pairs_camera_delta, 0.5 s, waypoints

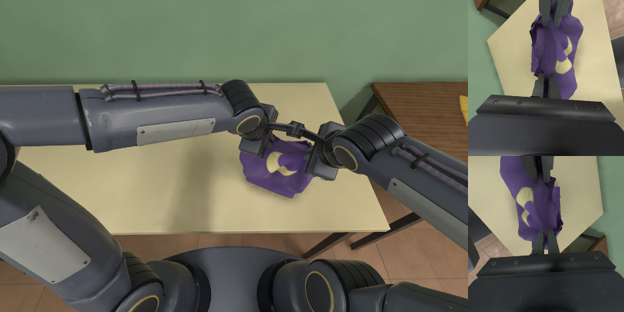R 191 -3 521, 0 6 100, 34 -94 6, 7. L 92 -37 546, 38 19 90, -34 94 -6, 8. Base. Head 0 54. Camera 680, 0 -58 -81

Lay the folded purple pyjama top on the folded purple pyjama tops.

R: position x=-1 y=+0 z=+0 rotation rx=+0.0 ry=+0.0 rz=+0.1 grip=-1 | L: position x=-1 y=-1 z=+0 rotation rx=+0.1 ry=+0.0 rz=+0.1 grip=-4 | base forward=+0 left=+0 turn_left=+0.0
